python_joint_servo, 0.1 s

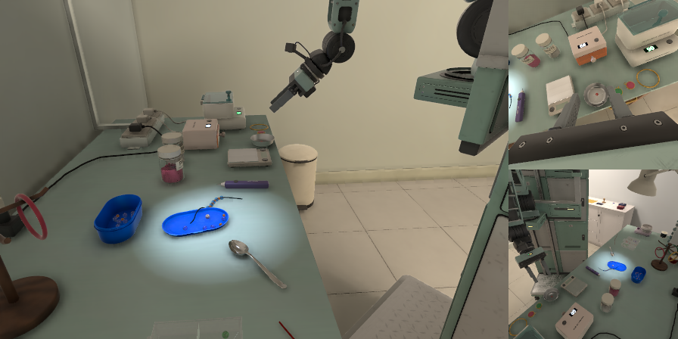R joints -20 36 -6 140 147 45 7, 645 67 781, 52 49 -70, 68 -73 0, 50. Torso joints 567. Camera 0 709 1016, 68 -59 -44, -66 -75 -1
arm.servo_j([-0.347, 0.636, -0.109, 2.442, 2.563, 0.778, 0.125])
arm.gripper.move(0.050)
torso.move(0.567)

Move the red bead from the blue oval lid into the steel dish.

arm.servo_j([-0.342, 0.625, -0.109, 2.447, 2.554, 0.773, 0.130])
